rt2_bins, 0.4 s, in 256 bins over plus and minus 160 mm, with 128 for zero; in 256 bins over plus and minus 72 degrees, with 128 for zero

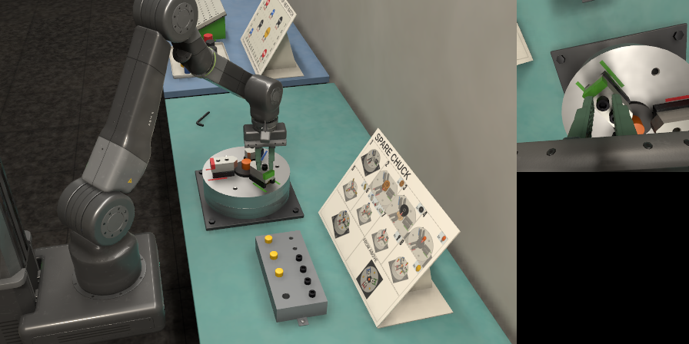R 488 277 151, 0 0 -100, -99 13 0, 22. Base. Camera 195 -969 1051, 17 79 -59, 98 -22 0

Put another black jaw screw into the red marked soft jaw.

0 128 128 134 128 128 128 204 128 128 128
